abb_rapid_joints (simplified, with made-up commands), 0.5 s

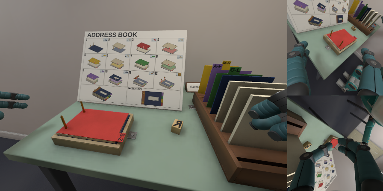R joints 26 58 -7 135 101 -74 -77, 307 -118 155, -5 78 -63, -66 45 60, 13, tips 0 -15 145, 12 14 146, -12 14 147. L joints 1 28 36 122 -87 86 -126, 362 315 106, 52 -73 -43, -71 -66 26, 126, tips 0 75 145, 12 -74 147, -12 -74 147. Torso joints 457. Base. Head 6 27. Camera 197 10 232, 89 10 -45, 11 -99 0
T_ROB_R: MoveAbsJ [26.5,58.4,-7.4,135.1,101.2,-74.1,-76.9], v10, fine, tool0;
T_ROB_R: g_MoveTo 12.6;
T_ROB_R: Set_thumb [0.0,-15.3,145.0];
T_ROB_R: Set_index [11.5,14.4,146.5];
T_ROB_R: Set_middle [-11.5,14.3,146.6];
T_ROB_L: MoveAbsJ [0.9,27.5,36.2,121.7,-87.2,86.3,-125.9], v10, fine, tool0;
T_ROB_L: g_MoveTo 126.1;
T_ROB_L: Set_thumb [0.0,75.1,145.4];
T_ROB_L: Set_index [11.5,-74.1,146.5];
T_ROB_L: Set_middle [-11.5,-74.1,146.5];
Set_torso [456.9];
Set_base [0.0,0.0,0.0];
Set_head [6.4,26.7];

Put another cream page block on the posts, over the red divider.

T_ROB_R: MoveAbsJ [26.9,65.1,1.5,135.8,105.6,-80.8,-91.0], v150, fine, tool0;
T_ROB_R: g_MoveTo 12.5;
T_ROB_R: Set_thumb [0.0,-15.0,145.2];
T_ROB_R: Set_index [11.5,14.2,146.6];
T_ROB_R: Set_middle [-11.5,14.4,146.6];
Set_base [-0.2,0.0,0.0];
